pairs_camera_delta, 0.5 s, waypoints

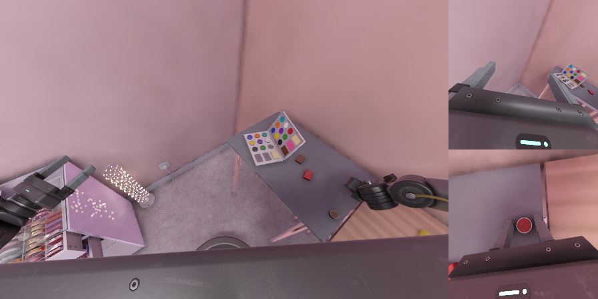R 582 171 659, 46 12 88, 70 57 -44, 44. L -454 46 459, 36 -70 62, 93 23 -28, 110. Camera 648, 0 -61 -79

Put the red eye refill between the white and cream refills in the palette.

R: position x=+0 y=+0 z=+0 grip=-24 | L: position x=+0 y=+0 z=+0
